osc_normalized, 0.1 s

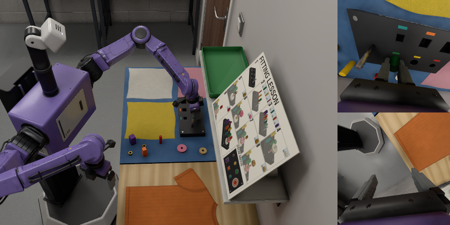R 390 -230 251, -1 0 -100, 100 0 -1, 94. L 577 384 52, 24 11 -96, -43 90 0, 25. Base. Camera 852 -734 1367, -24 61 -75, 92 38 2

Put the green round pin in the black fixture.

[0.000, 0.000, 0.000, 0.000, 0.000, 0.000, -1.00, -0.003, -0.002, -0.009, 0.000, 0.000, 0.000, 1.00, 0.000, 0.000, 0.000]
